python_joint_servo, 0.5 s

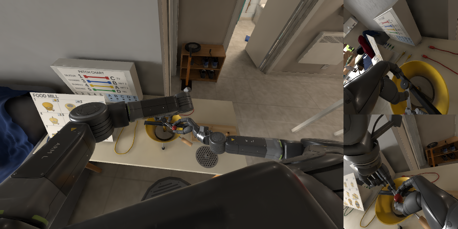R joints 10 59 -61 120 -40 -28 159, 365 -128 900, 30 83 -47, 94 -34 0, 18, tips 15 28 125, 24 60 126, 6 62 125, -9 40 63, -21 39 57. L joints 70 -10 -97 74 45 -107 132, 432 -81 910, 0 0 -100, -66 -75 0, 44, tips 15 -17 124, 24 -76 125, 7 -76 125, -10 -40 66, -21 -39 59. Torso joints 385. Base. Head -16 54. Camera 61 -23 1467, 56 -16 -81, -27 -96 0
right.servo_j([0.175, 1.035, -1.057, 2.099, -0.701, -0.489, 2.782])
right.gripper.move(0.018)
right.move_thumb(0.015, 0.028, 0.125)
right.move_index(0.024, 0.060, 0.126)
right.move_middle(0.006, 0.062, 0.125)
right.move_ring(-0.009, 0.040, 0.063)
right.move_little(-0.021, 0.039, 0.057)
left.servo_j([1.230, -0.167, -1.693, 1.288, 0.794, -1.869, 2.307])
left.gripper.move(0.044)
left.move_thumb(0.015, -0.017, 0.124)
left.move_index(0.024, -0.076, 0.125)
left.move_middle(0.007, -0.076, 0.125)
left.move_ring(-0.010, -0.040, 0.066)
left.move_little(-0.021, -0.039, 0.059)
torso.move(0.385)
base.move(0.000, 0.000, 0.000)
head.move(-0.273, 0.947)

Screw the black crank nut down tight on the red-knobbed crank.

right.servo_j([0.173, 1.033, -1.056, 2.097, -0.704, -0.489, 2.784])
right.gripper.move(0.003)
right.move_thumb(0.017, 0.039, 0.122)
right.move_index(0.023, 0.054, 0.124)
right.move_middle(0.006, 0.057, 0.124)
right.move_ring(-0.010, 0.041, 0.057)
right.move_little(-0.021, 0.041, 0.052)
left.servo_j([1.222, -0.168, -1.698, 1.280, 0.787, -1.861, 2.307])
left.gripper.move(0.033)
left.move_thumb(0.015, -0.023, 0.124)
left.move_index(0.024, -0.071, 0.125)
left.move_middle(0.007, -0.071, 0.125)
left.move_ring(-0.010, -0.040, 0.065)
left.move_little(-0.021, -0.040, 0.059)
head.move(-0.273, 0.946)
